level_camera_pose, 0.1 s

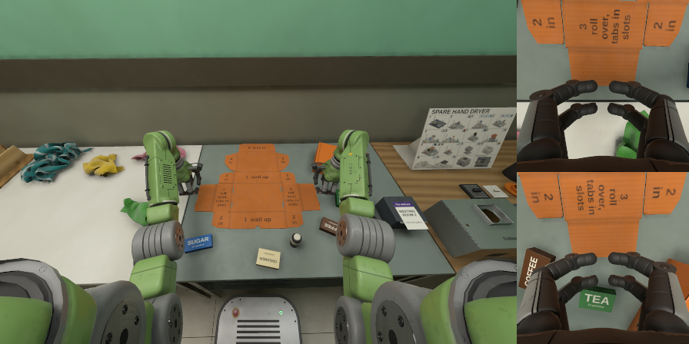R 265 625 439, -17 98 -2, -1 1 100, 14, tips 18 -15 130, 18 15 130, -18 15 130, -18 -15 130. L -273 624 435, 18 98 0, 1 0 -100, 14, tips 18 15 130, 18 -15 131, -18 -15 131, -18 15 131. Base. Head 0 50. Camera 698, 0 76 64, 100 0 0
R566656360483598498499501600014t500500500i500500500m500500500r500500500 L432656359518598500501500400014t500500500i500500500m500500500r500500500 B500500500 E500500

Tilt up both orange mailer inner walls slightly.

R566668360483598499499501600014 L431668359518598500501500400014t500499499
